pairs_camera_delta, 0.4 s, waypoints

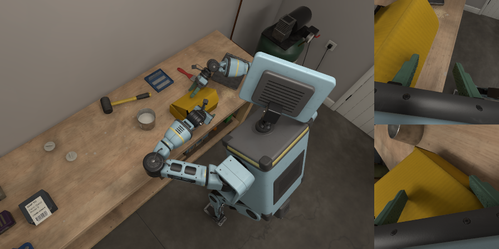R 26 -198 1552, -61 74 29, -8 -42 91, 110. L 123 -72 1451, 41 -21 89, 76 61 -21, 61. Base. Camera 2234, 7 -50 -86

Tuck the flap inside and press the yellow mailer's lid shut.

R: position x=+0 y=+5 z=+3 rotation rx=+2.0 ry=-2.6 rz=-1.2 | L: position x=-11 y=+0 z=+30 rotation rx=+4.6 ry=-5.0 rz=-2.2 grip=+1 | base forward=+0 left=+0 turn_left=+0.0
